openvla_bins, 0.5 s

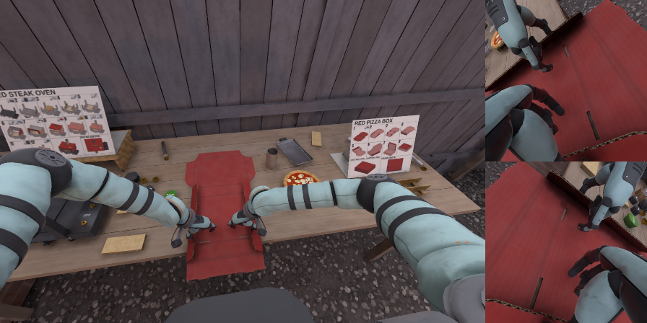R 3 256 687, 20 73 66, -96 -1 30, 41, tips 12 3 97, 12 76 98, 5 37 62. L -153 271 671, -18 76 62, -87 17 -46, 40, tips 13 -3 97, 13 -76 98, 5 -37 63. Base. Head -8 44. Camera 696, 0 -70 -71

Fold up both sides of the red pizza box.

120 129 127 138 101 155 92 129 130 128 128 128 128 128 128 128 135 127 128 147 152 104 85 128 128 128 128 128 128 128 128 128 128 128 128 128 128
